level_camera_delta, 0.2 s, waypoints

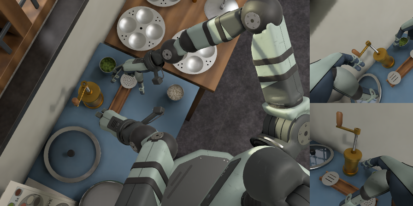R -74 1143 331, -23 82 -52, -91 1 41, 81, tips 13 -11 103, 20 89 104, 5 90 105, -9 34 55. L -101 1043 197, -3 99 11, 88 8 -47, 58, tips 13 -4 105, 20 -74 106, 5 -74 105, -8 -34 55. Base. Camera 1272, 1 97 23, 100 -1 0

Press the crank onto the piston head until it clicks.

R500500500500500500500t500499500i500500500m500500500r500500500 L513500483499500500500t500499500i500500500m500500500r500500500 B500500500
